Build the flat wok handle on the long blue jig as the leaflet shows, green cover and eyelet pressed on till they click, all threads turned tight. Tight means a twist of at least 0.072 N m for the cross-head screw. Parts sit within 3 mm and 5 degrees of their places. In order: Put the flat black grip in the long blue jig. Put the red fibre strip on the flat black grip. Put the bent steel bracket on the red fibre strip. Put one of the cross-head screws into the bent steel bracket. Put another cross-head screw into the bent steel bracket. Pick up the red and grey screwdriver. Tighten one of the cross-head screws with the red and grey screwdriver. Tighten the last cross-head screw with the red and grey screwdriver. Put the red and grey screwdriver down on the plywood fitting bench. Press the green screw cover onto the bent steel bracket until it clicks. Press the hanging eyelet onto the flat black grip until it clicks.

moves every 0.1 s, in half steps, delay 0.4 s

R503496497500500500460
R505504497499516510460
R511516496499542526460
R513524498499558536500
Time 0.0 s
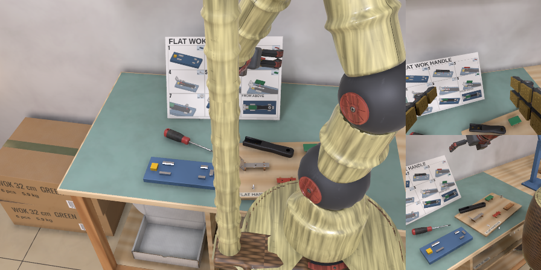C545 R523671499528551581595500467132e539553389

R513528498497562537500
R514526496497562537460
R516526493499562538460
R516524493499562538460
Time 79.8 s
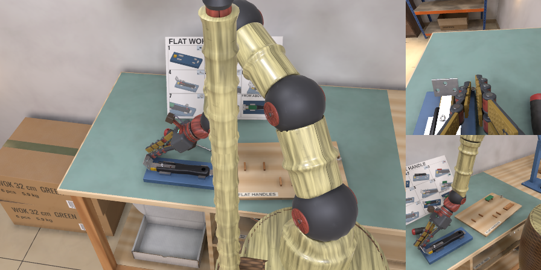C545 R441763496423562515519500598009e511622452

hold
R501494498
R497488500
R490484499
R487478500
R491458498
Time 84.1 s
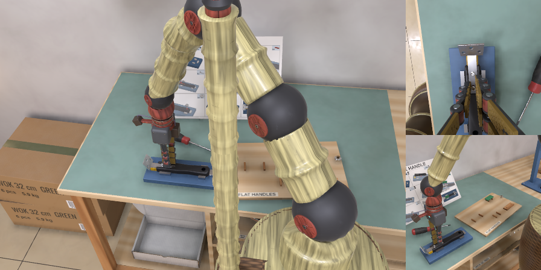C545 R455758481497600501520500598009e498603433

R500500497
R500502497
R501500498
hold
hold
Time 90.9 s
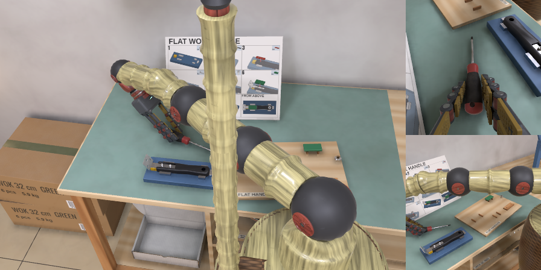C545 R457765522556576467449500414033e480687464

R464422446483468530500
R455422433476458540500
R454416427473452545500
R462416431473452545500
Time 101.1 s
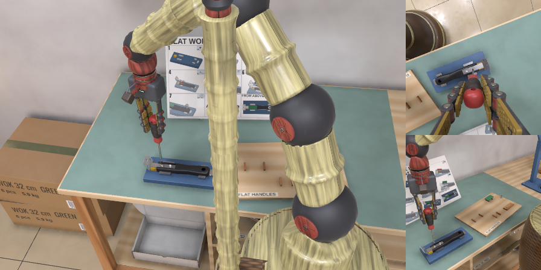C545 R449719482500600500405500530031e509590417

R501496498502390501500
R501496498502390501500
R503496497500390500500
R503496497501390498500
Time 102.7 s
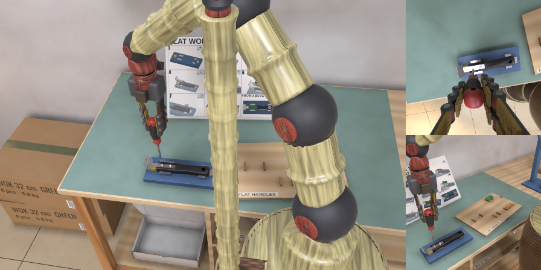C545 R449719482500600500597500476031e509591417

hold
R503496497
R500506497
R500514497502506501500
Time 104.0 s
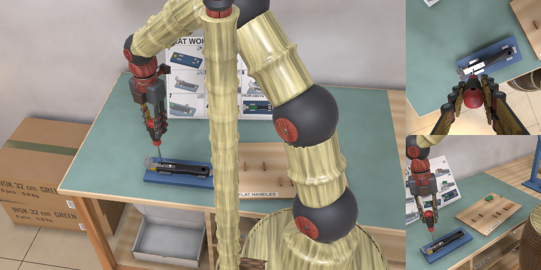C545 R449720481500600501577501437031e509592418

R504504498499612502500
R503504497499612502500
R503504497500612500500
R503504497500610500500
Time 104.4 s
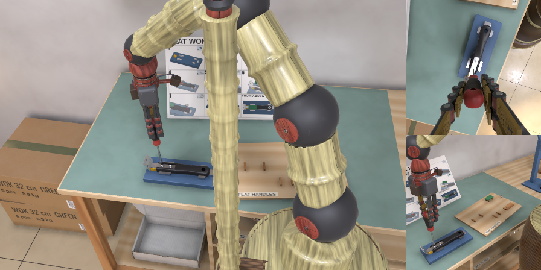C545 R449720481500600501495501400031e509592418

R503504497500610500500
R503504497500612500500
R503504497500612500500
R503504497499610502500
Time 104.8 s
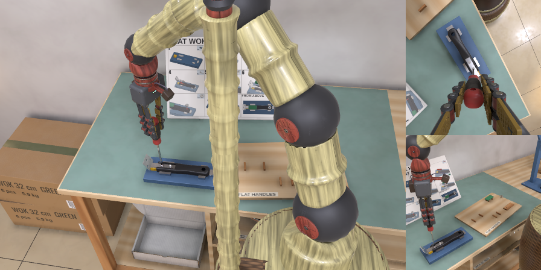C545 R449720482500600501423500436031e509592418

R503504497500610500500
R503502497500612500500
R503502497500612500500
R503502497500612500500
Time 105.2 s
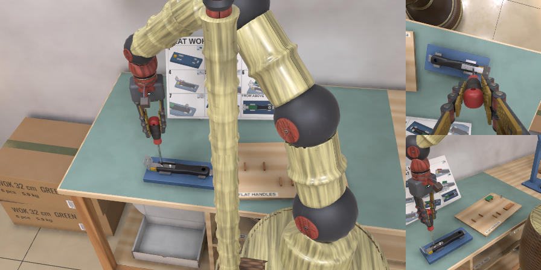C545 R449720482500600500400500503031e509592418

R503502497500612500500
R503502497500610500500
R503502497500602500500
R503502497500566500500
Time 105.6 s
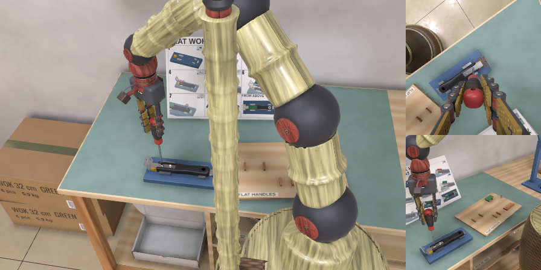C545 R449720482500600500434500575031e509592418

hold
R503502497500504500500
hold
hold
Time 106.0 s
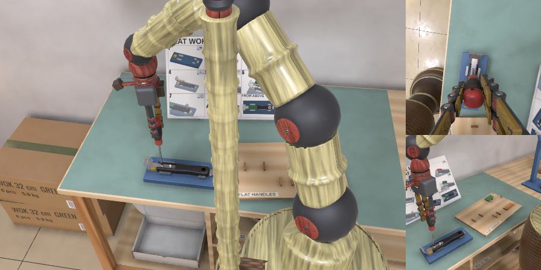C545 R449720482500600500515500599031e509592418

R503494497
R503486497500494500500
R503484497500454500500
R503488497500412500500
R503494497500394500500
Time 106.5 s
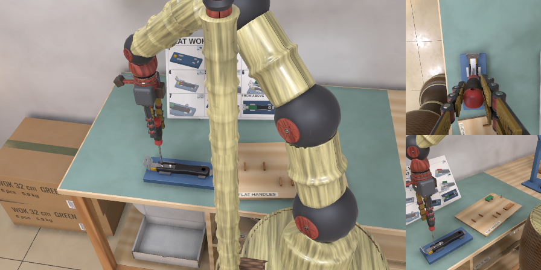C545 R449720482500600500519500598031e509592417

R501496498500392500500
R501496498500392500500
R503496497500390500500
R503496497502390501500
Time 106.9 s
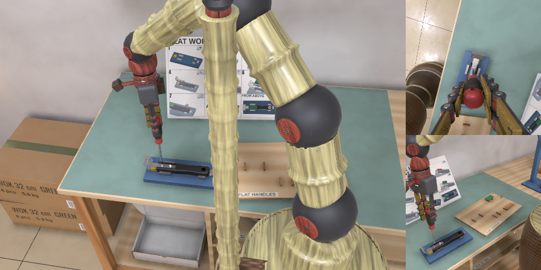C545 R449719481500600500476500597031e510591417

R501496498502390501500
R501496498500390500500
R501496498500390500500
R503496497500390500500
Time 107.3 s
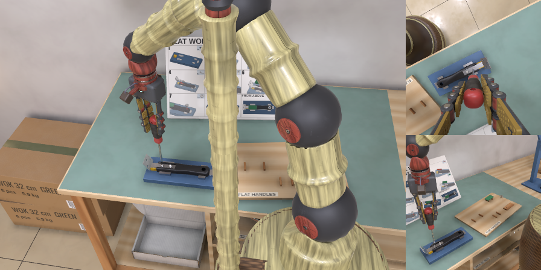C545 R449719481500600500412500548031e510592417

R503496497500390500500
R503496497501390498500
R501496498503390500500
R500496497502390501500
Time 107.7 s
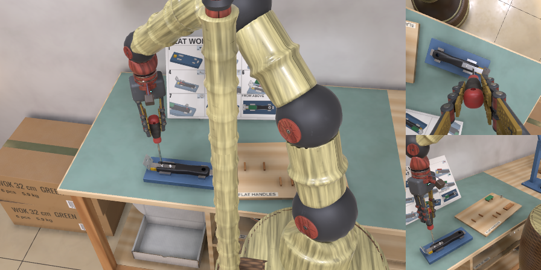C545 R449719482499600500405499468031e510592417

R501496498500390500500
R501496498500390500500
R501496498500390500500
R503496497502390501500
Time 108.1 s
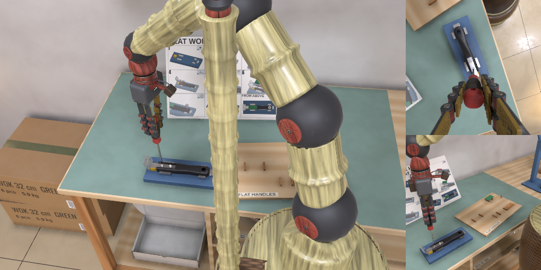C545 R449719481500600500469500405031e510592417

R503496497502392501500
R503496497501392498500
R501494498501390498500
R500496497500390500500
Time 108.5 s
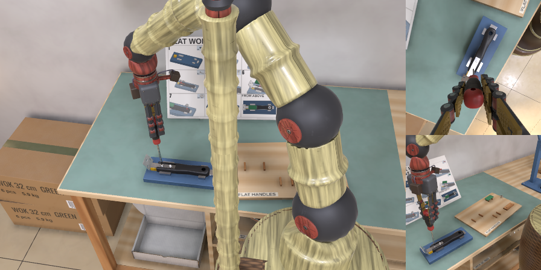C545 R449719482500600500539500408031e510592417

R501498498502398501500
R501506498502436501500
R503512497500484500500
R503510497500542500500
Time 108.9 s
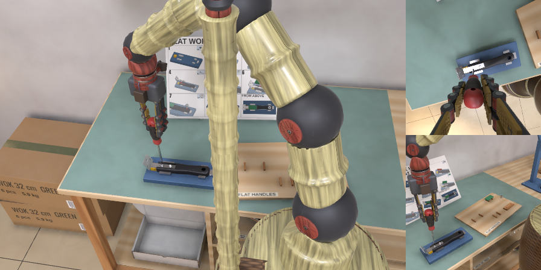C545 R449719482500600500594500466031e510592417

R503506497500586500500
R503506497499608502500
R503504497499612502500
R503504497500612500500
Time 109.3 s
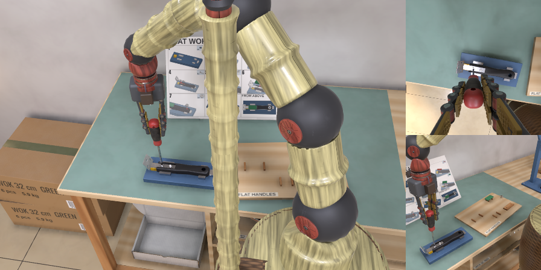C545 R449720482500600500600500499031e509592417

R503504497500612500500
R503504497500612500500
R503504497500612500500
R503504497500612500500
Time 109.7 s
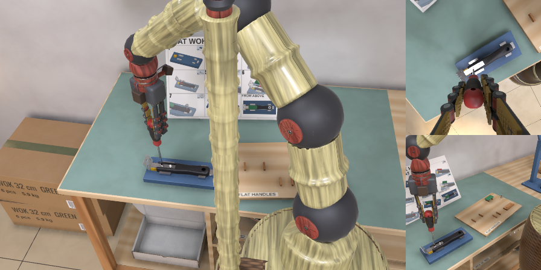C545 R449720482500600500570500429031e509593417

R503504497500612500500
R504504495502612501500
R504504495502612501500
R503504497500610500500
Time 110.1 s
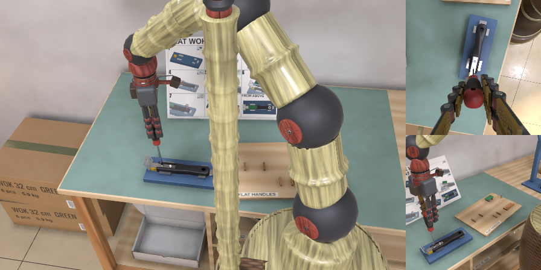C545 R449720482500600500484500401031e509593418

R503504497499610502500
R503504497500612500500
R504504495500612500500
R503504497500612500500
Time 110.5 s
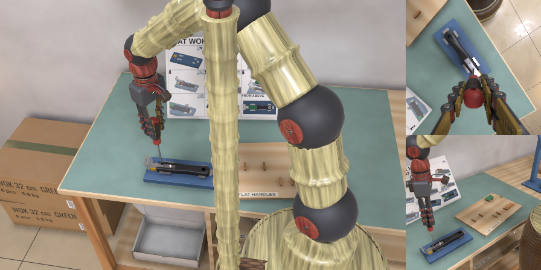C545 R449720482500600500423500436031e509593417

R503504497500612500500
R503504497500612500500
R504504495500612500500
R504504495500612500500
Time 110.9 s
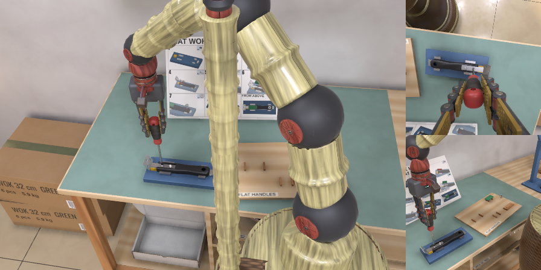C545 R449720482500600500401500513031e509593417

R504504495500612500500
R503504497500612500500
R503504497500604500500
R503504497500566500500
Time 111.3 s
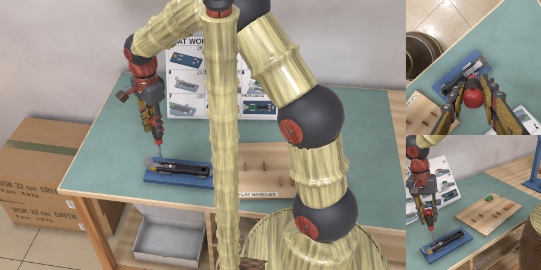C545 R449720482500600500442500582031e509593417

R503502497500526500500
hold
hold
R502494494
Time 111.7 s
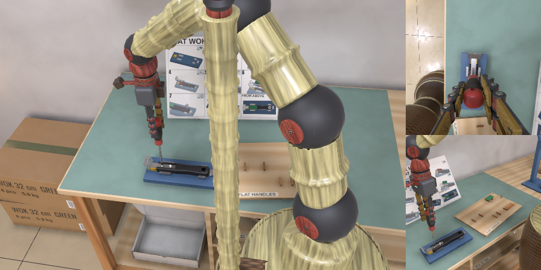C545 R449720482500600500515500599031e509593417

R502486494500492500500
R503484497500454500500
R501488498500414500500
R501494498500394500500
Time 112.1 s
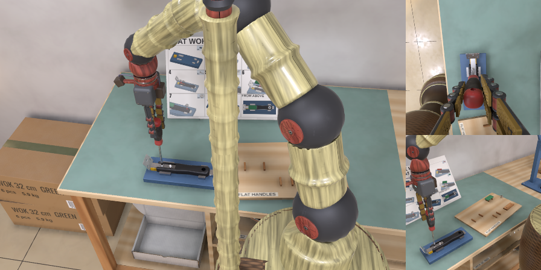C545 R449720482500600500520500598031e509593417

R501496498500390500500
R501496498502390501500
R503496497502390501500
R503494497500390500500
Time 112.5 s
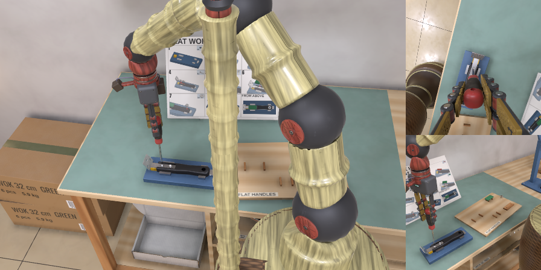C545 R449719482500600500466500594031e510592417

R503496497500392500500
R501496498500392500500
R501496498500390500500
R501496498501390498500
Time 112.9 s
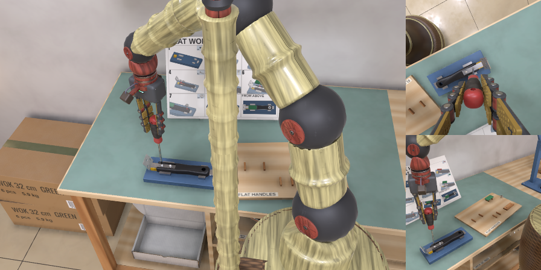C545 R449719481499600500412499548031e510592416

R503498497503390500500
R503496497502390501500
R503496497500390500500
R501496498500390500500
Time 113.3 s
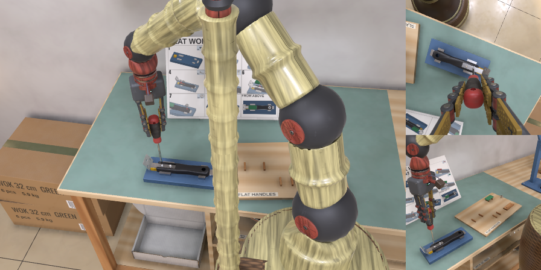C545 R449719482500600500409500459031e510593417

R501496498500390500500
R501496498500390500500
R501496498503390500500
R503496497503390500500
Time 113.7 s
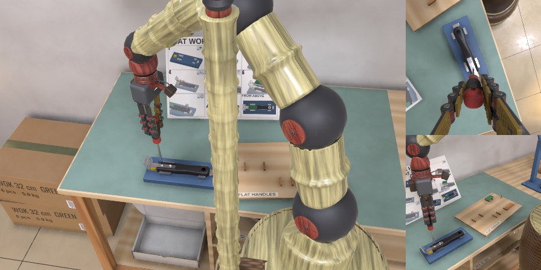C545 R450719481500600500468500405031e510593416

R501496496500390500500
R500496497500390500500
R501496498500390500500
R503496497500390500500
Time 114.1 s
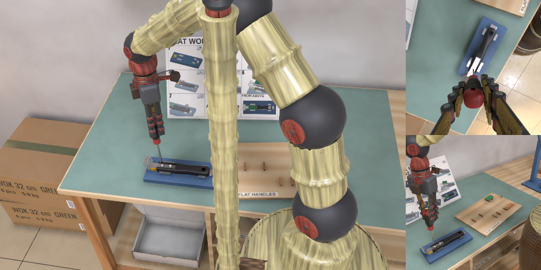C545 R450719482500600501548501412031e510593416

R503496497502398501500
R501504498502436501500
R501514498500484500500
R501512498500542500500
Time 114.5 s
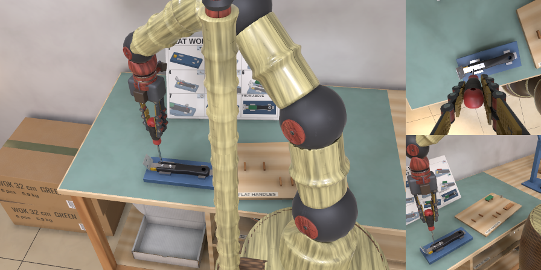C545 R449719481500600500597500476031e510593416

R503506497500588500500
R503506497500608500500
R503504497499610502500
R503504497499612502500
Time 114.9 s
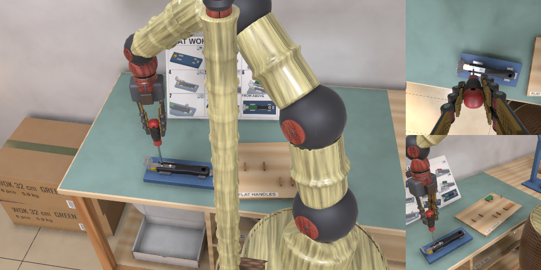C545 R449720482500600500600500491031e509593417

R503504497500612500500
R501504496500612500500
R503504497500612500500
R504504495499612502500
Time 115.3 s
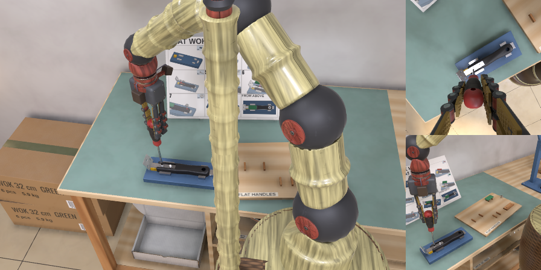C545 R449720482500600500562500422031e509594417

R504504495499612502500
R503504497500612500500
R503504497500612500500
R503504497500612500500
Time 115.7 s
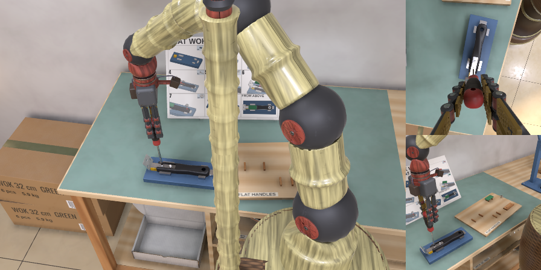C545 R449721482500600500495500400031e509594417

R504504495502612501500
R504504495502612501500
R503504497500610500500
R503504497499612502500
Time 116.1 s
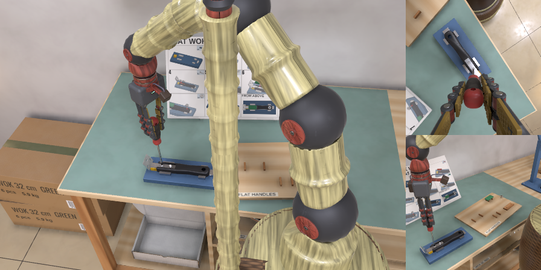C545 R449721482500600500417500444031e509594417

R503504497499612502500
R502502494500612500500
R501502496500612500500
R503502497500612500500
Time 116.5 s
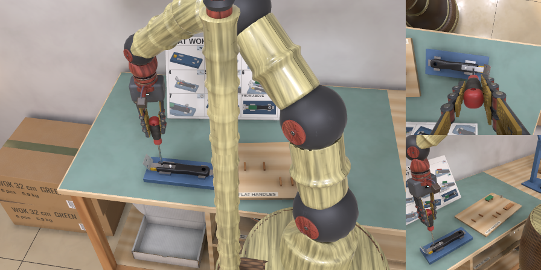C545 R449721482500600500403500523031e509594417

R503502497499612502500
R503502497500612500500
R501502496500604500500
R501502496500566500500
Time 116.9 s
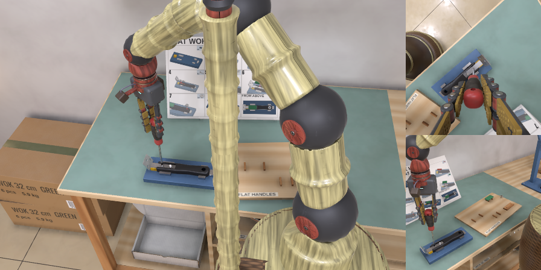C545 R449721482500600500451500587031e509594417

hold
R503502497
hold
hold
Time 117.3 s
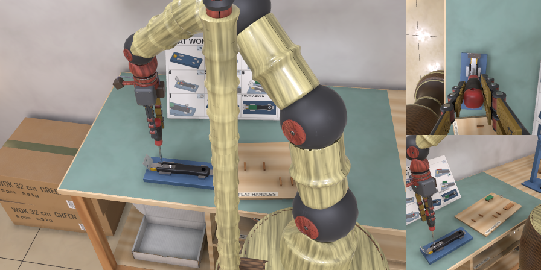C545 R449721482500600500518500598031e509594417

R503494497
R503486497502494501500
R503484497502456501500
R503488497500414500500
R503494497500394500500
R501496498500390500500
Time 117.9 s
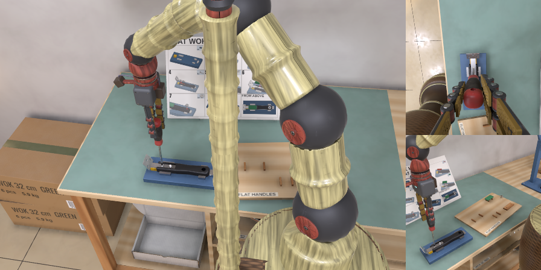C545 R449720482500600500518500598031e510593417

R501496498500390500500
R503496497500390500500
R503496497500390500500
R501496498502390501500
